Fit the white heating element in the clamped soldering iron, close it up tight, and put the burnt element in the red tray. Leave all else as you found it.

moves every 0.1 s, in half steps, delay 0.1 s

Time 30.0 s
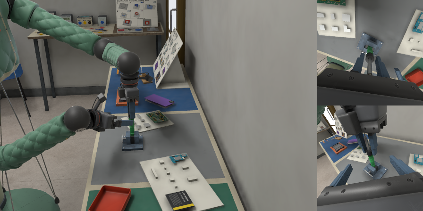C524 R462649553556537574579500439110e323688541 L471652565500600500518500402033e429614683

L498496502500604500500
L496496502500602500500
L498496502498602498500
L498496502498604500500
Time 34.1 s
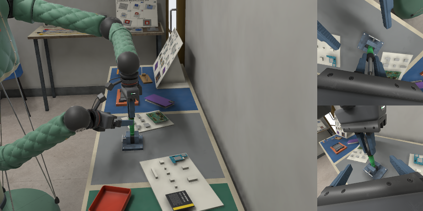C524 R462648553556537574580500439110e323688541 L471651565500600500460500592022e439588687

L498498500498396500500
L498498500498396500500
L498496500498396500500e489536491
L496496500498396498500
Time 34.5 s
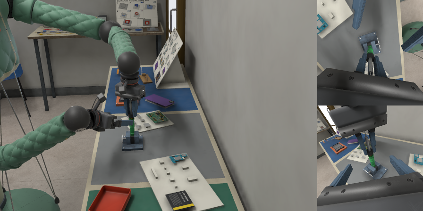C524 R462649553556537574580500439110e323688541 L471651565499600501407499536022e437593686

L496498502498396498500
L498498502498394498500
L498496502498394500500
L498496500500396500500e486536485
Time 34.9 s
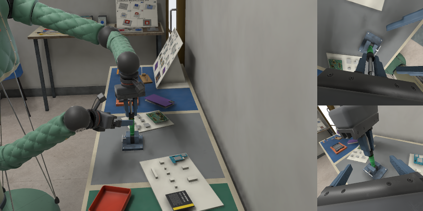C524 R462648553556537574580500439110e323688541 L471651565500600500409500459022e435599686

L498498500500394500500
L498498500500394500500
L498498502498398500500
L498496502498396500500e482540484
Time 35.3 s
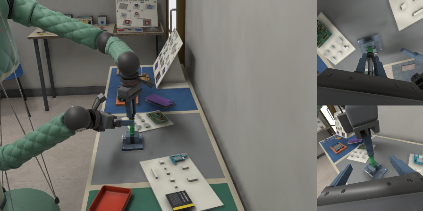C524 R462649553556537574579500439110e323688541 L471651565500600500456500410022e433606685

L498496502498396500500
L496498500500394500500
L496498500500398500500
L498496500500396500500e477540474
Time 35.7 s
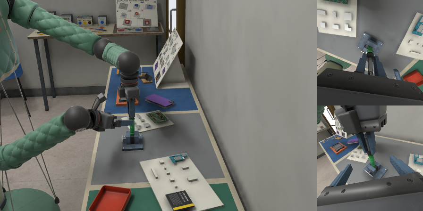C524 R462649553556537574580500439110e323688541 L471651565500600500542500409022e429614683

L498496500500396500500
L498498500498396500500
L498498502498418498500
L496496502498462498500
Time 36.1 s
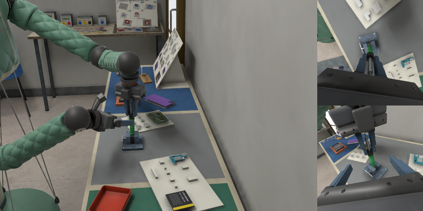C524 R462649553556537574580500439110e323687541 L471651565499600500591501458022e424623679

hold
hold
L498498500
hold
L498496498
